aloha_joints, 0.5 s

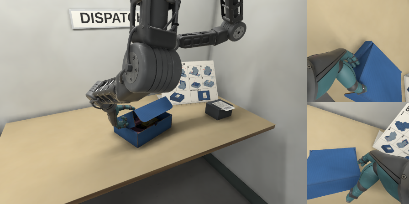R joints -10 36 -48 121 11 -81 105, 233 -100 236, -30 48 -82, 58 -59 -56, 96, tips 15 -10 124, 24 103 125, 6 103 126, -10 40 66. L joints -15 19 -19 88 48 -62 69, 285 103 148, -25 -89 -38, -33 -29 90, 67, tips 15 -6 124, 24 -87 125, 7 -87 125, -10 -40 66. Torso joints 686. Base. Camera -234 652 577, 51 -74 -43, -82 -57 0
[-0.269, 0.328, -0.325, 1.544, 0.841, -1.081, 1.202, 0.69, 0.015, -0.006, 0.124, 0.024, -0.087, 0.125, 0.007, -0.087, 0.125, -0.010, -0.040, 0.066, -0.177, 0.635, -0.831, 2.110, 0.196, -1.421, 1.828, 1.00, 0.015, -0.010, 0.124, 0.024, 0.103, 0.125, 0.006, 0.103, 0.126, -0.010, 0.040, 0.066, 0.686, 0.000, 0.000, 0.000]

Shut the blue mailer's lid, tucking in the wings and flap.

[-0.269, 0.327, -0.326, 1.543, 0.843, -1.080, 1.200, 0.68, 0.014, -0.007, 0.124, 0.024, -0.086, 0.126, 0.007, -0.087, 0.125, -0.010, -0.040, 0.067, -0.076, 0.547, -1.041, 2.045, -0.088, -1.471, 1.690, 1.00, 0.015, -0.010, 0.124, 0.024, 0.103, 0.126, 0.006, 0.103, 0.126, -0.010, 0.040, 0.065, 0.686, 0.000, 0.000, 0.000]
